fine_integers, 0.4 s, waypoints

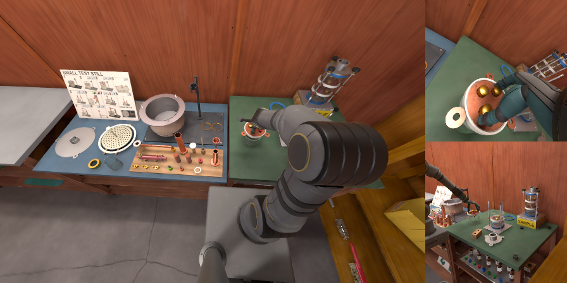R 468 -24 106, 6 3 -100, 88 -47 4, 68, tips 13 1 105, 18 81 107, 4 81 105. Base. Camera 9 163 666, 54 3 -84, 6 -100 0
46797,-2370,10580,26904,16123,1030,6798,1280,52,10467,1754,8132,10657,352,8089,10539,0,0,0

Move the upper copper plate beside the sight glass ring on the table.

46750,-2299,7715,26895,16186,1064,5322,1325,1658,10465,1625,7470,10773,461,7157,10524,2,2,-1
